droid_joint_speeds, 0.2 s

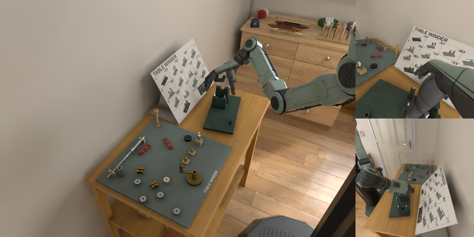R joints 56 37 73 42 -100 -42, 537 -403 134, -1 33 -94, 100 6 0, 115, tips 19 -12 148, 31 125 149, 8 122 150, -14 48 80. Torso joints 673. Base. Camera 332 761 976, 26 -70 -66, -94 -34 -2

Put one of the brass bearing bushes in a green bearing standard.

[-0.18, -0.17, 0.33, -0.06, 0.00, 0.17, 0.14, 0.000, 0.038, 0.001, 0.000, -0.038, 0.001, 0.000, -0.020, 0.000, 0.000, 0.000, 0.000, 0.000, 0.000, 0.000, 0.00]
